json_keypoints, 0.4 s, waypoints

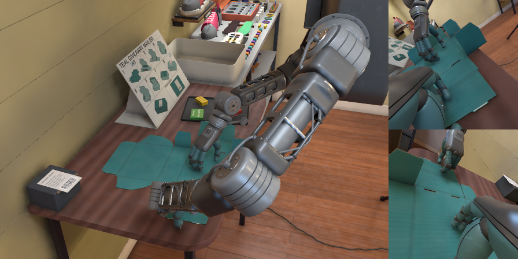R 393 -24 857, 0 1 -100, 49 87 1, 67, tips 14 8 124, 21 88 126, 4 90 125, -12 91 122. L 397 232 839, 1 -10 -99, -5 99 -10, 28, tips 16 -17 107, 16 -77 108, 6 -43 74, -10 -40 66. Base. Camera 71 1099 1741, 26 -80 -54, -95 -30 -2
{"right": {"points": [392.4, -24.8, 976.9, 371.7, -61.7, 856.5, 414.1, 13.7, 857.2], "thumb": [14.5, 7.8, 123.8], "index": [20.7, 88.2, 125.6], "middle": [4.2, 90.5, 124.8], "ring": [-12.3, 91.2, 121.7]}, "left": {"points": [395.2, 244.4, 958.3, 395.5, 256.5, 836.5, 397.8, 208.4, 841.3], "thumb": [16.0, -16.8, 106.8], "index": [16.2, -77.3, 107.6], "middle": [6.4, -43.2, 74.0], "ring": [-10.1, -40.3, 65.7]}, "base": [0.0, 0.0, 0.000]}

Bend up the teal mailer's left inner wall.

{"right": {"points": [385.5, -31.2, 960.7, 363.6, -69.7, 840.3, 408.0, 9.7, 841.2], "thumb": [15.5, 3.7, 124.3], "index": [20.8, 89.7, 125.6], "middle": [4.1, 89.6, 125.9], "ring": [-12.3, 91.8, 121.8]}, "left": {"points": [392.8, 235.1, 955.2, 392.3, 247.1, 833.3, 394.7, 198.4, 838.3], "thumb": [15.9, -15.8, 106.8], "index": [16.2, -77.4, 107.7], "middle": [6.4, -43.2, 74.1], "ring": [-10.4, -40.2, 66.0]}, "base": [0.0, -0.1, 0.000]}
